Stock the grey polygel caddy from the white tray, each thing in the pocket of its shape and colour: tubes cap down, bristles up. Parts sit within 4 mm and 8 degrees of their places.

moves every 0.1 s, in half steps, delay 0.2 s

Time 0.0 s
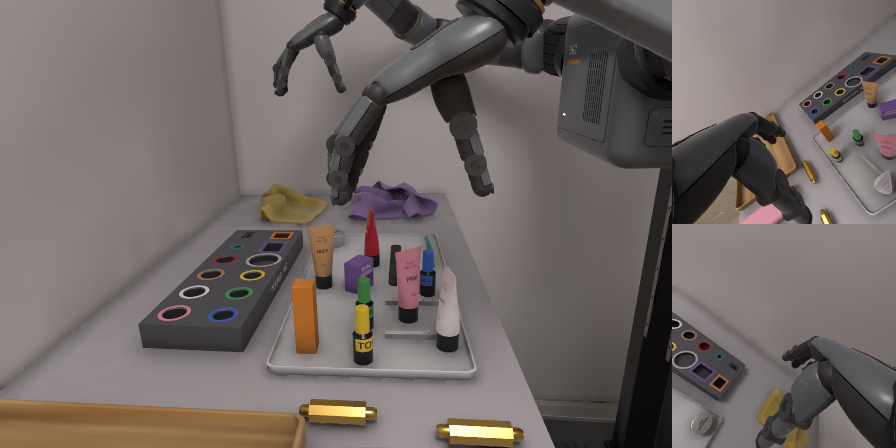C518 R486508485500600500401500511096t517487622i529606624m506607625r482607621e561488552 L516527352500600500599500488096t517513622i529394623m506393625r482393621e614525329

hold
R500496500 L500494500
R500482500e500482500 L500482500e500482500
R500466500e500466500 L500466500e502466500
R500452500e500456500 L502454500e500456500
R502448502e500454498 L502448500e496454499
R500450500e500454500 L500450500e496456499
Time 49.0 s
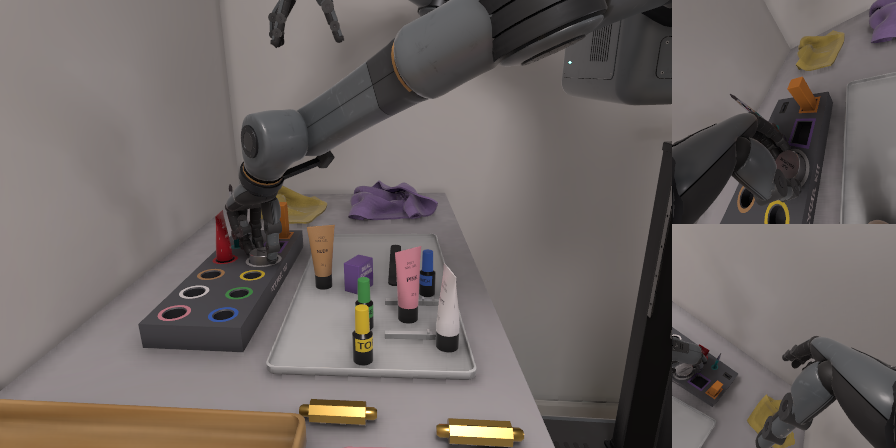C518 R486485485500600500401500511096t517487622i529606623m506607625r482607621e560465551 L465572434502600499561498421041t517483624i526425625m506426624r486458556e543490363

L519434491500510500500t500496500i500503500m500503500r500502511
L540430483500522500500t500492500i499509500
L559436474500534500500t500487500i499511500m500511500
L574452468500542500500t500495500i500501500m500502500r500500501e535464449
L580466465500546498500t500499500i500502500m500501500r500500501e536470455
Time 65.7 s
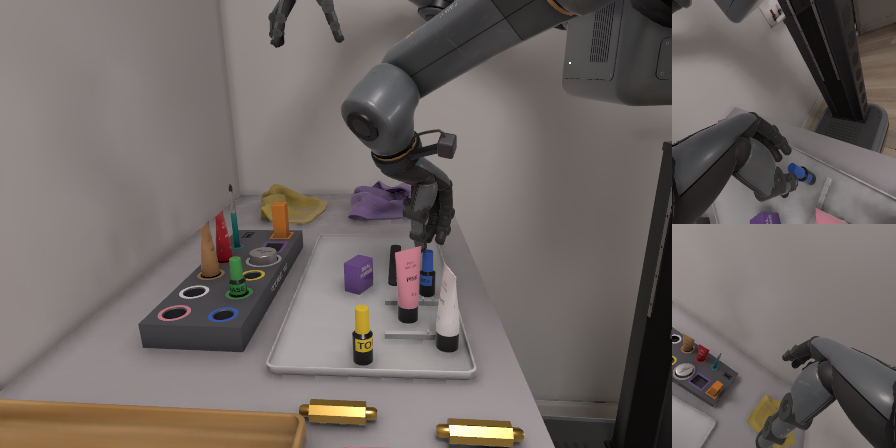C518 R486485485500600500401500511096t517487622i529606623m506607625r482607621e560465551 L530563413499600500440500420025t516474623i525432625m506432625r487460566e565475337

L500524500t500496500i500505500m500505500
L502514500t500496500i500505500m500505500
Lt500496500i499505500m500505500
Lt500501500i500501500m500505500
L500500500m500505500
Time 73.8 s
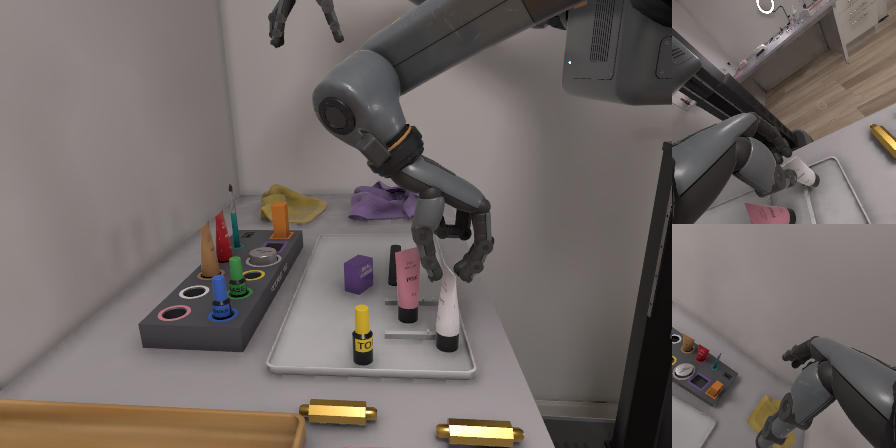C518 R486485485500600500401500511096t517487622i529606623m506607625r482607621e560465551 L530559378500600501400500490016t517469624i525437624m506437625r487460567e570473334

Lt500501500i500505500m500501500
Lt500496499i500501500m500501499
Lt501491497i500502499m500503498r500500498
Lt501486496i500503498m500505498r500500497
Lt501488496i500504498
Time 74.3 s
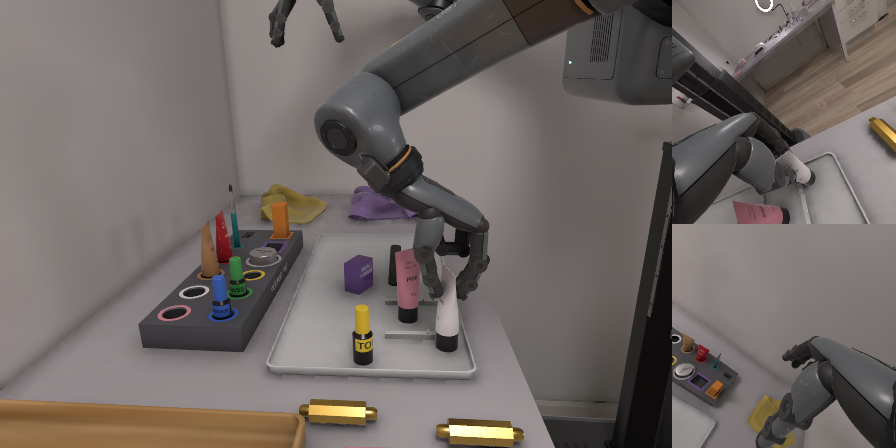C518 R486485485500600500401500511096t517487622i529606623m506607625r482607621e560465551 L530564378499600501400500490011t517468624i525441625m506441625r487460567e569475335

L500498500i500505498r500500497
L500486500r500500497
L498472500500496500500m500506498
L485466506500484500500t501490497r500500497
L471468510500470500500
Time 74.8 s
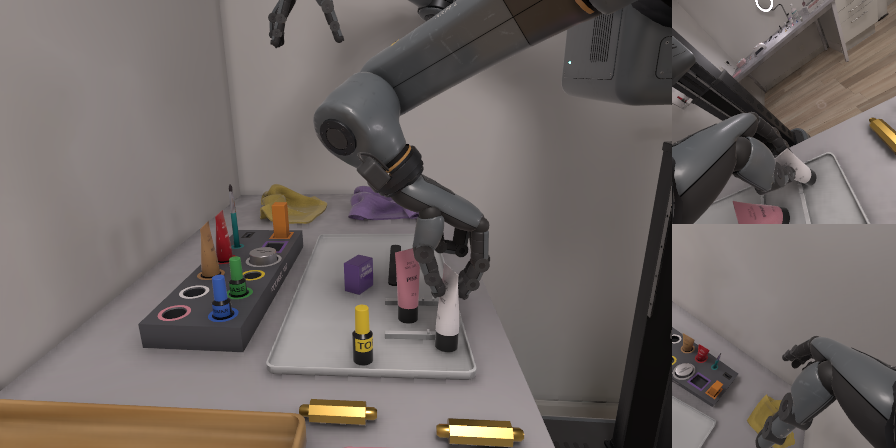C518 R486485485500600500401500511096t517487622i529606623m506607625r482607621e560465551 L530563378499600501400500490009t517465623i525439624m506441625r487460562e569474334

L456472516500458500500
L448476519500450500500r500499498
L444480520500444500500
Re500502500 L444482520502444500500e487496508
L444482520502444500500m500506497r500499498
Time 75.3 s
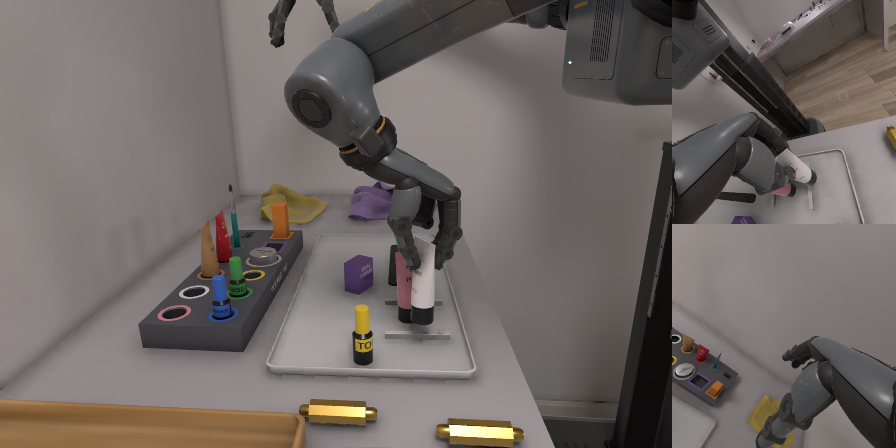C518 R486485485500600500401500511096t517487622i529606623m506607625r482607621e560465551 L521555381499600500408500461009t517465623i525439624m506441625r487459559e568473335

L446482519500444500500
L446484519500444500500
L444484520500444502500
L444482520500444502500
L446482519500444502500
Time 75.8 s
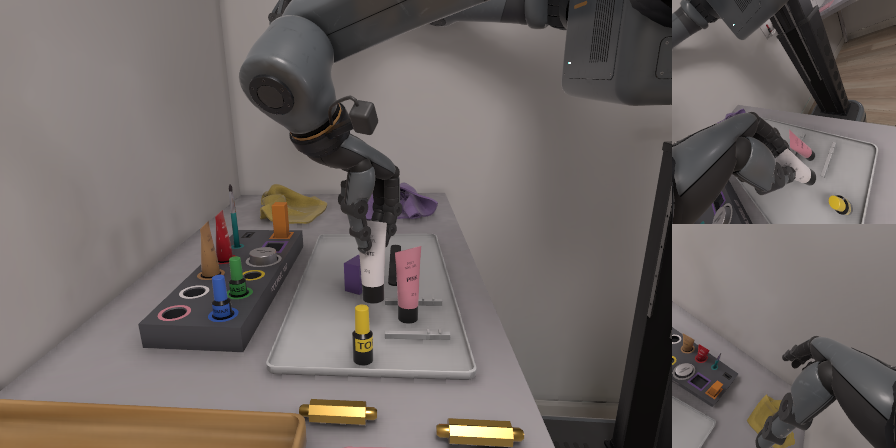C518 R486485485500600500401500511096t517487622i529606623m506607625r482607621e560465551 L506550386500600500440500420009t517465623i525439624m506441625r486458556e565473337

L446484519500444502500
L444484520500446502500e494492503
L444482520500446500500e495490505
L444482520500444500500e493488505
L446484519500444502500
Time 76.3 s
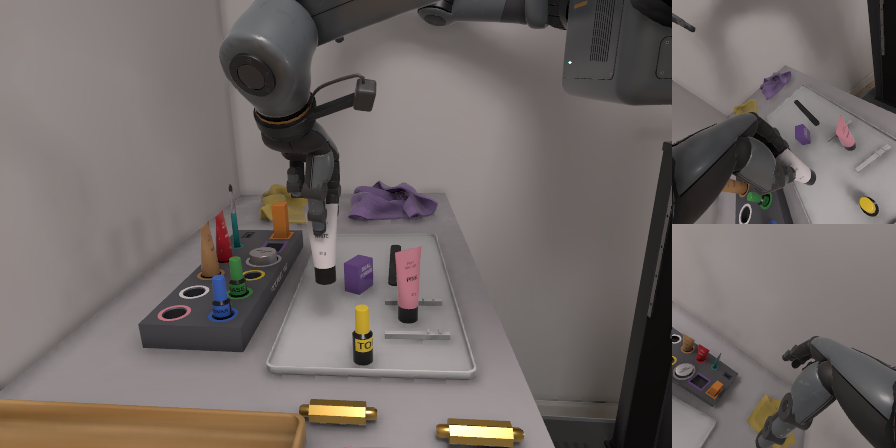C518 R486485485500600500401500511096t517487622i529606623m506607625r482607621e560465551 L491546391500600500488500401009t517465623i525439624m506441625r486458556e564472338

L446482519500444502500
L446482521500444502500
L446484521500444502500
L444484520500444502500
L444484520498444500500
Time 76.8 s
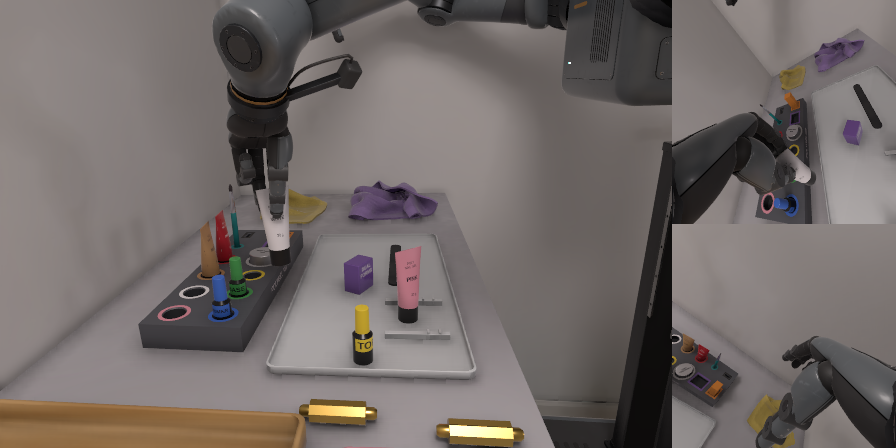C518 R486485485500600500401500511096t517487622i529606623m506607625r482607621e560465551 L476541396500600500539500408009t517465623i525439624m506441624r486458556e562470339

L444484520498444500500e478488519
L446484521500444502500e475492522
L446490521500446502500e471498526
L448500519498448502500
L448514517498450502500
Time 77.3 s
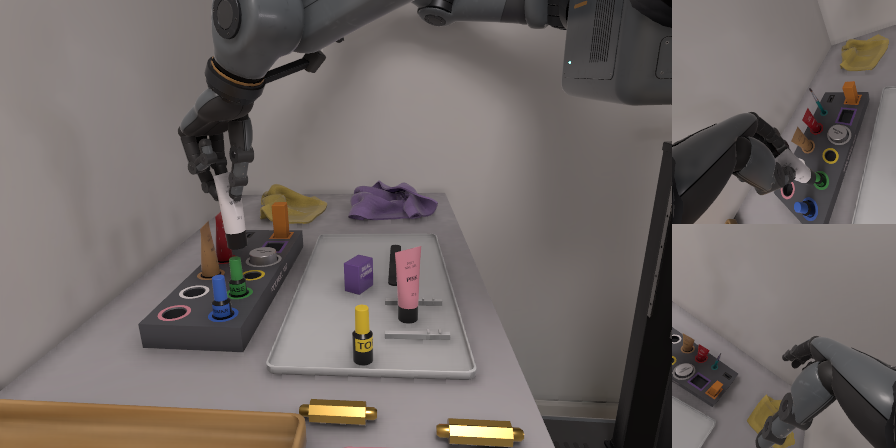C518 R486485485500600500401500511096t517487622i529606623m506607625r482607621e560465551 L461537401501600500580500440009t517465623i525439624m506441624r486458556e556468344

L454532516498452502500
L465556513498464500500
L477570509498476500500
L490564501
L498546498498496502500
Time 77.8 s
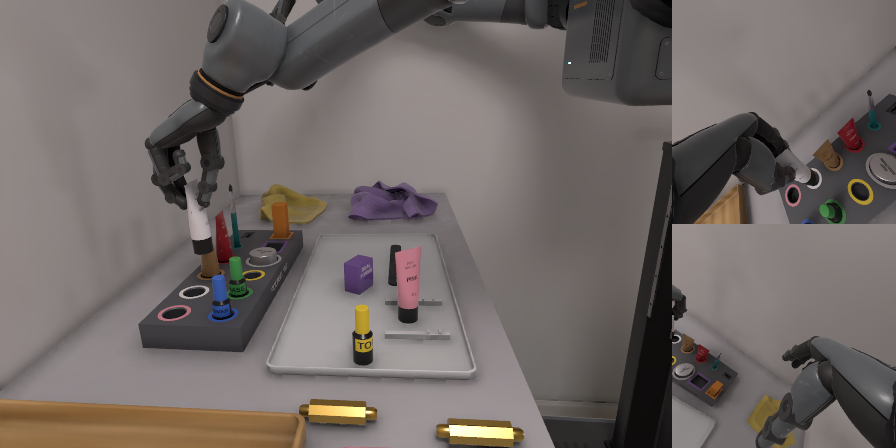C518 R486485485500600500401500511096t517487622i529606623m506607625r482607621e560465551 L448543406501600501598500479009t517465623i525439624m506441624r486458556e547473353

L502524498
L502508502
hold
hold
L493508495498500502500
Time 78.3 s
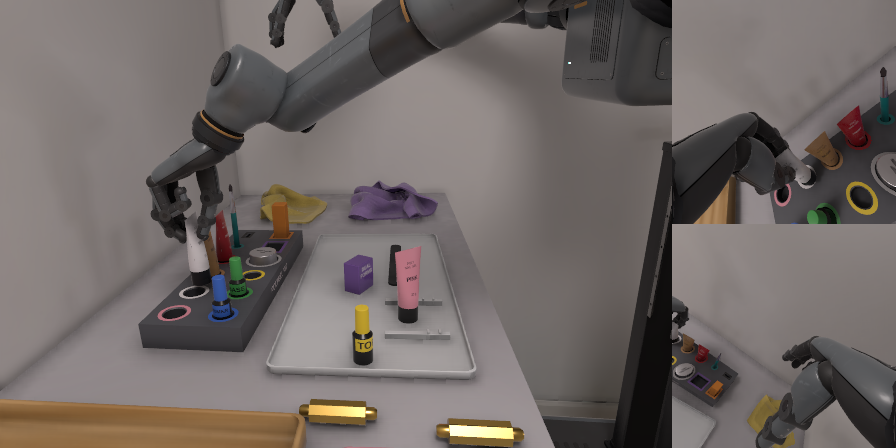C518 R486485485500600500401500511096t517487622i529606623m506607625r482607621e560465551 L447553406500600500599500485009t517465623i525439624m506441624r486458556e545479356

L488514489
L489516491498498502500
L491514495
L496518499
L500520500e495504507
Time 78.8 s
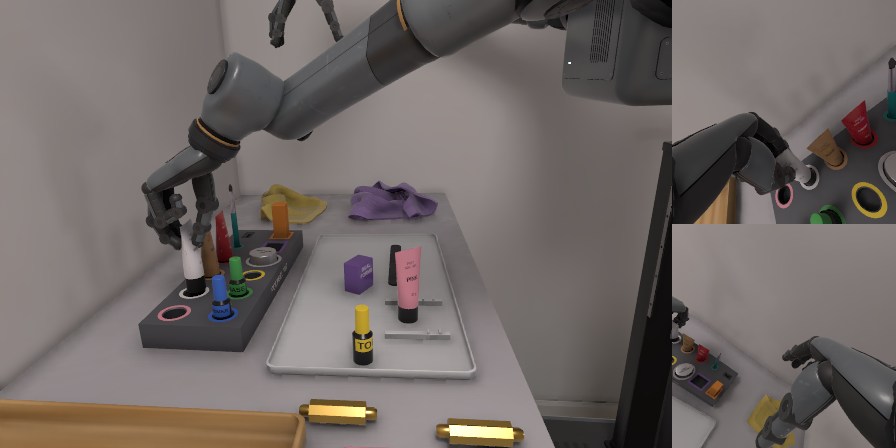C518 R486485485500600500401500511096t517487622i529606623m506607625r482607621e560465551 L445556405499600499599501485009t517465623i525439624m506441624r486458556e545481357

hold
L500502500
hold
hold
L500504500
